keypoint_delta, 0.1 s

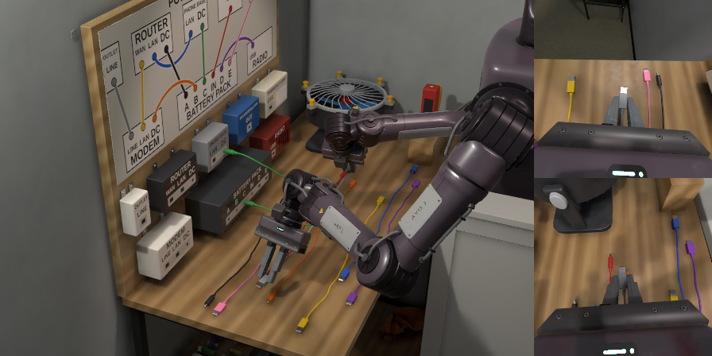R 216 1020 1801, 22 82 53, 93 0 -37, 14. L -9 1019 1321, -37 81 -46, -84 -8 54, 14. Base. Camera 1085, 0 50 86, 100 1 0

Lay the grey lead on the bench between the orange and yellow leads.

R523515466511501496487501506 L515515470527505484506500500
